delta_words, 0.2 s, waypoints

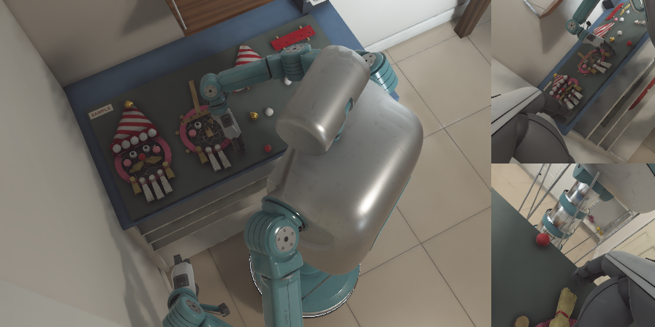R -76 1522 738, 1 100 -1, 45 -1 -89, 96, tips 15 -12 123, 24 103 125, 6 103 126. L -168 1272 214, 0 100 0, 29 0 -96, 96, tips 15 12 123, 21 -106 124, 4 -106 125. Base. Camera 1553, -2 92 39, 100 2 0

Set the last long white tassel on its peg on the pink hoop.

R right 0 tipaway 0t500502501i500501500m500502500 L right 0 B501500500
